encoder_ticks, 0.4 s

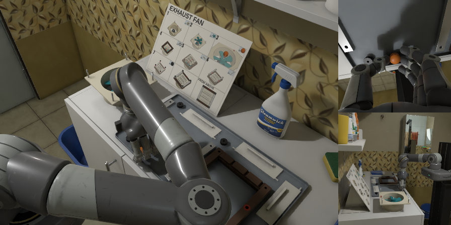R joints 66 96 91 137 -135 121 139, 415 8 32, -2 -5 -100, -34 -94 6, 26, tips 0 -24 175, 30 22 177, 0 25 178, -30 23 177. Torso joints 782. Camera 26 -464 809, 53 47 -71, 65 -76 -2
2794,3139,3080,3605,508,3430,3631,26,0,-24,175,30,22,177,0,25,178,-30,23,177,782

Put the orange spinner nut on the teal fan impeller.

2788,3115,3121,3603,543,3448,3625,11,0,-19,174,30,22,177,0,19,177,-30,22,177,782
